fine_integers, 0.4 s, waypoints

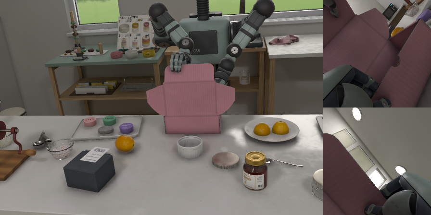R 687 -47 253, 92 -1 -40, 40 0 92, 0, tips 13 34 104, 15 44 105, 4 44 105, -11 45 103. L 576 52 64, 36 -15 -92, -86 34 -39, 0, tips 14 -30 103, 18 -43 105, 4 -39 103, -11 -38 102. Base. Camera 1956 163 655, -90 -21 -39, -18 98 -10
68697,-4707,25334,15086,14991,9787,0,1266,3351,10432,1543,4419,10497,405,4435,10548,-1124,4519,10326,57591,5209,6433,-16149,23897,-4927,0,1398,-3034,10321,1821,-4331,10494,369,-3893,10345,-1067,-3849,10166,0,0,0

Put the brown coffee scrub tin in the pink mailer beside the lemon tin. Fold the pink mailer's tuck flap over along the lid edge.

67629,-4796,23222,15549,15232,9449,0,1561,5506,9472,1622,3292,10023,416,3755,10202,-994,3820,10025,57543,5207,6504,-16108,23906,-4944,0,1365,-4658,9655,1621,-2831,9794,408,-3753,10170,-1067,-3842,10167,10,-10,-2
